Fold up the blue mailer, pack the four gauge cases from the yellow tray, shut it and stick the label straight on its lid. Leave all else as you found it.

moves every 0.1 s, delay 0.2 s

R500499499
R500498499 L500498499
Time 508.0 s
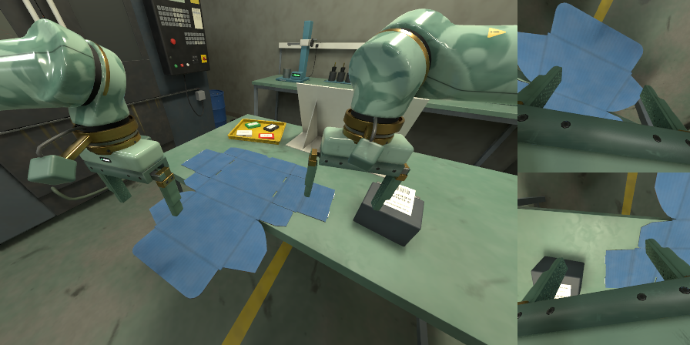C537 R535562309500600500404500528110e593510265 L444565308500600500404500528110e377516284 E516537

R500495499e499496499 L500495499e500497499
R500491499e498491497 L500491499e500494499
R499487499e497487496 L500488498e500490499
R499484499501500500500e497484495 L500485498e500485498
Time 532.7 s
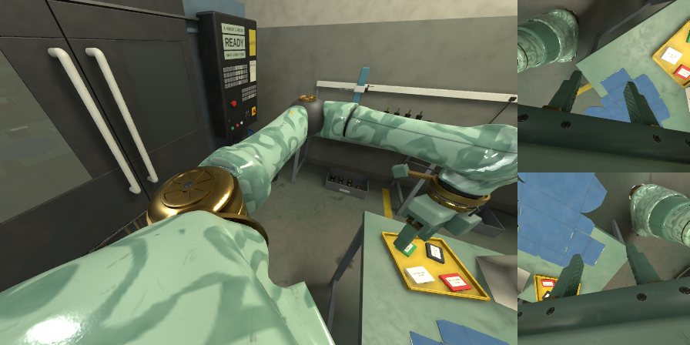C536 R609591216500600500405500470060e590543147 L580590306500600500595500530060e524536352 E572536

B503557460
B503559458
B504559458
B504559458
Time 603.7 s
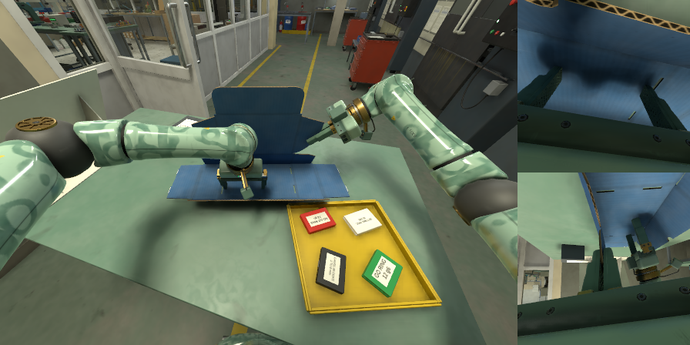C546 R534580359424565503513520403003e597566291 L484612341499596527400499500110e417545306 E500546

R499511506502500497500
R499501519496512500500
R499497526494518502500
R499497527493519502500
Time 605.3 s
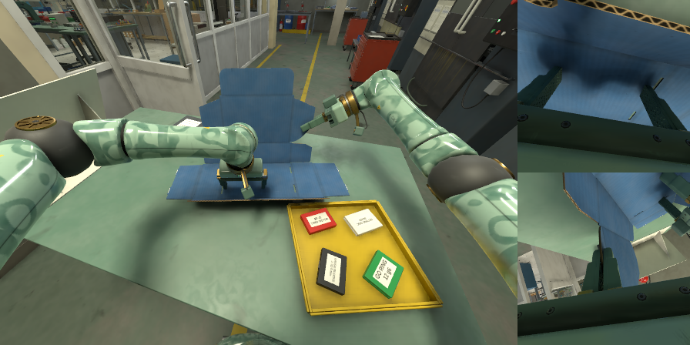C546 R532579376420559512470480407003e585559299 L484612340499597526400499499110e417545305 E500546

R501499502501501501523 L500506500
R504499501
R520499495 L500505500
R535499491500501500496e526500488
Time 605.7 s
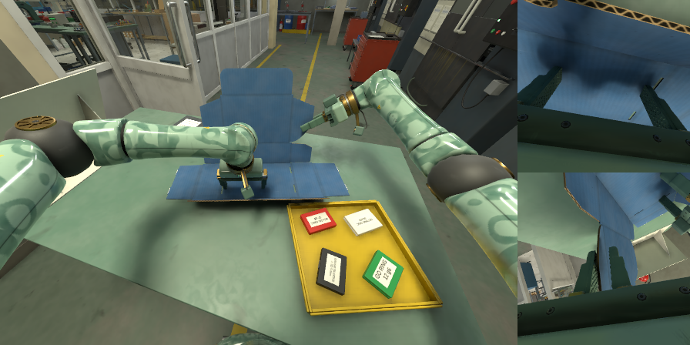C546 R533578377420559513470480407026e585559299 L484612340499597526400499499110e417545305 E500546

R531500496496506499500
R517502504491511498496
R509504509488513497500
R509505510488514496497
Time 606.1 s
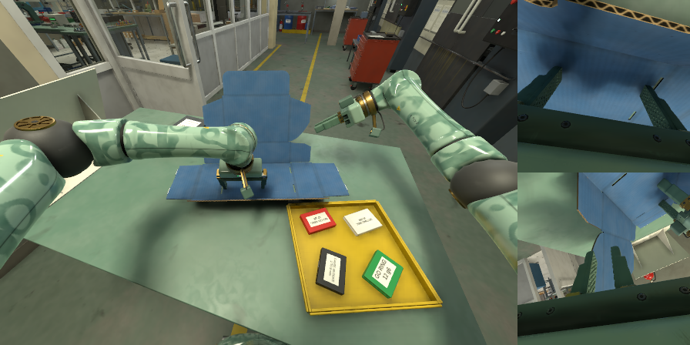C546 R544578375422561516462474411019e593558295 L484612340499597526400499499110e417545305 E500546

R508506509488514496500
R507507508488514497497
R505509507488513497500
R504512506488513497497
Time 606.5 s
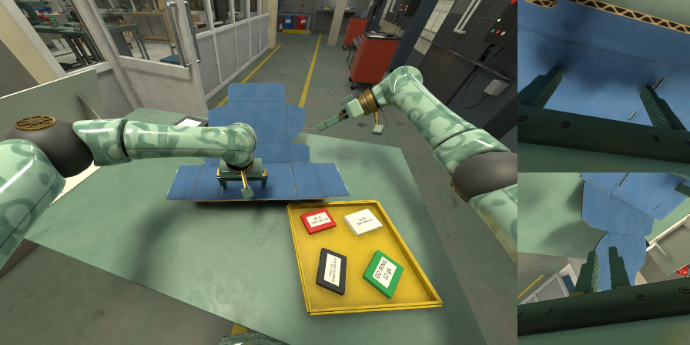C546 R548580379428567519445463425013e592555297 L484612340499597526400499499110e417545305 E500546

R503513505488514496500
R502513504489514496500
R500513503489513497500
R500513503488513497497
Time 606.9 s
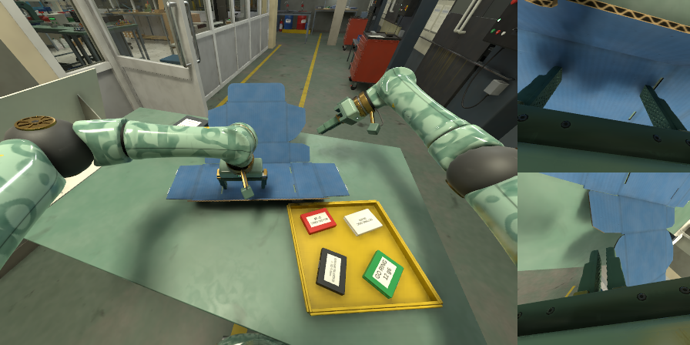C546 R550586381437575520428453449009e589554298 L484612340499597526400499499110e417545305 E500546

R500513502488514497500
R500513502488514496495
R499513502489513496500
R499513502489512497500
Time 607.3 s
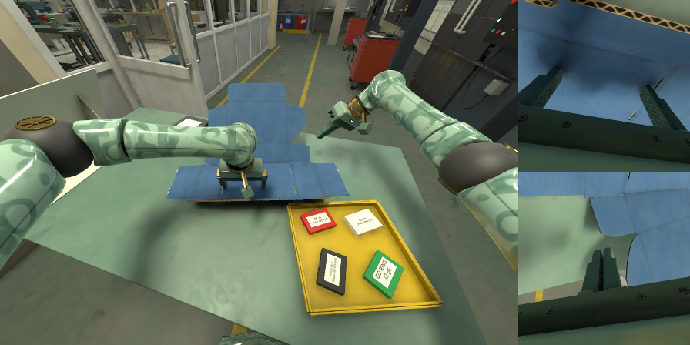C546 R549592382444581518418449474000e584553300 L484612340499597526400499499110e417545305 E500546

R500508501493508498500
R500502501
hold
hold
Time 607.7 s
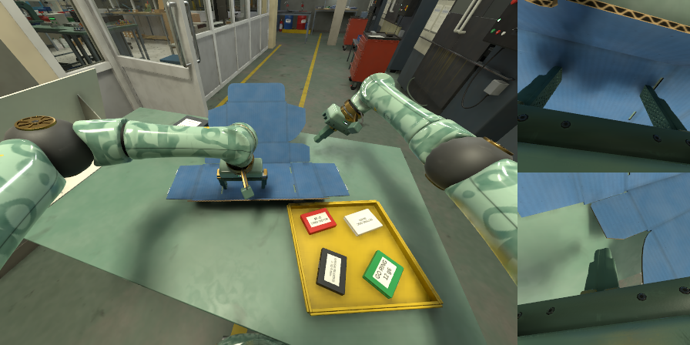C546 R549595383449584516414450490000e580552302 L484612340499597526400499499110e417545305 E500546

hold
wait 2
R499500499
hold
hold
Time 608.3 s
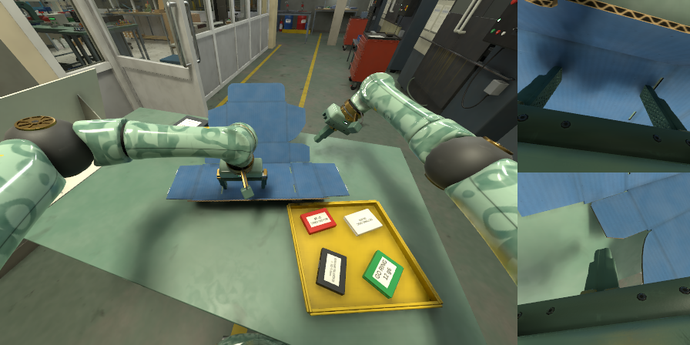C546 R549595383449584516414450490000e581552302 L484612340499597526400499499110e417545305 E500546

hold
R495512509502500497500
R490524517504501493500
R486530514504502491500
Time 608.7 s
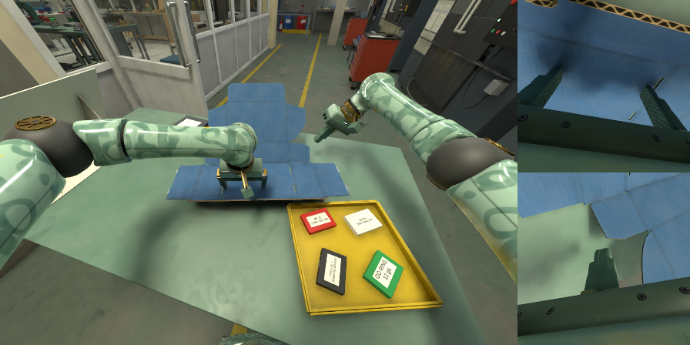C546 R549596383449585517414450490000e581552302 L484612340499597526400499499110e417545305 E500546

R487529506504502491500
R493515495502501494500
R499499485499501497500e532503491
R499485471497501499500
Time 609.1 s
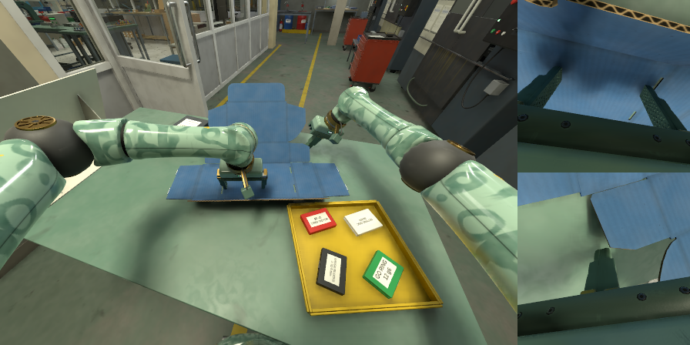C546 R544608387460589522408461489000e572555304 L484612340499597526400499499110e417545305 E500546

R494479460495500500500
R483481460
R474484470499499501500
R471487481502499501500
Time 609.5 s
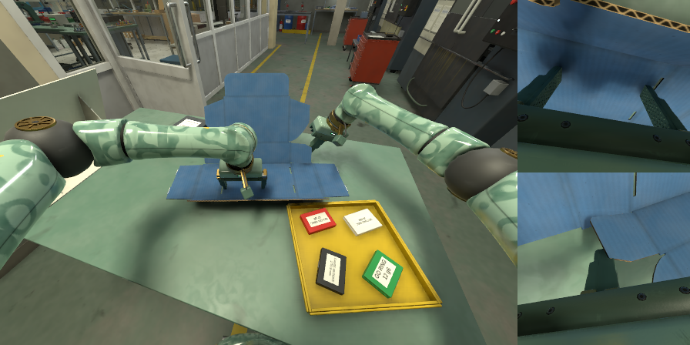C546 R542601374462591519407463492000e589555298 L484612340499597526400499499110e417545305 E500546

R472491490503499502500
R474494496504499503500
R474495500505499503500
R474497504505499503500
